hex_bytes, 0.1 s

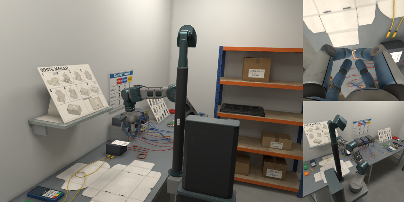R -106 510 1490, 7 98 17, -27 -14 95, 18, tips 0 -19 157, 19 0 158, 0 19 158, -18 0 157. Base. Camera 731, 1 20 98, 100 -3 0

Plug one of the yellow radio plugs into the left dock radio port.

88E8798AC77D82E82DE1F800800800800800800800800800800800800800800800
